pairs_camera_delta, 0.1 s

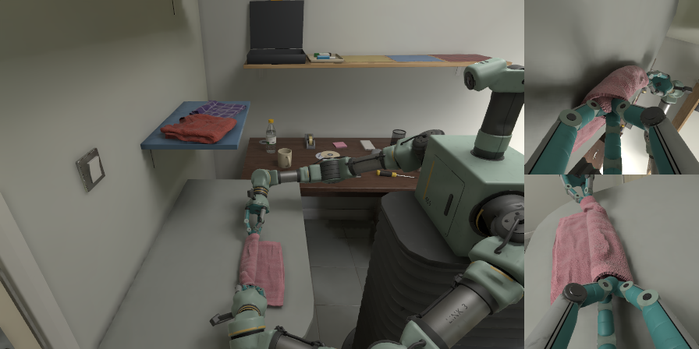R -33 214 1109, -15 83 -54, -67 32 67, 0, tips 0 1 144, -4 10 146, -12 -4 147. L -36 340 879, -2 -1 100, -74 -67 -2, 0, tips 0 7 148, 5 -9 148, -7 -2 149. Base. Camera 1543, -2 -88 -48

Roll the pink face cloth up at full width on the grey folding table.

R: position x=+0 y=-1 z=+1 grip=-1 thumb thumb_x=+0 thumb_y=-12 thumb_z=+1 index index_x=+8 index_y=-2 index_z=-2 middle middle_x=+4 middle_y=+8 middle_z=-2 | L: position x=+0 y=+1 z=-1 thumb thumb_x=+0 thumb_y=+4 thumb_z=-2 index index_x=+4 index_y=+4 index_z=-3 middle middle_x=-2 middle_y=-3 middle_z=-3 | base forward=+0 left=+0 turn_left=+0.0
